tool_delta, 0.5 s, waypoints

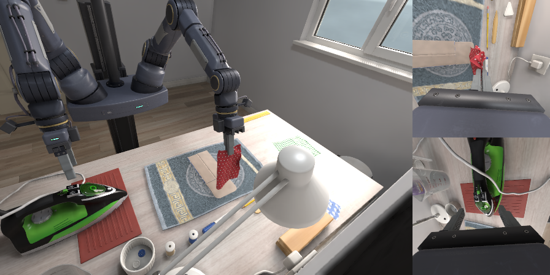R -347 449 379, 17 94 -29, -49 34 80, 80. L 115 437 481, 18 93 -32, 45 -37 -82, 2. Camera 641, 5 63 78, 100 -8 0

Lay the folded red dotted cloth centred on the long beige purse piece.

R507499503500501505500 L501500500500500500499
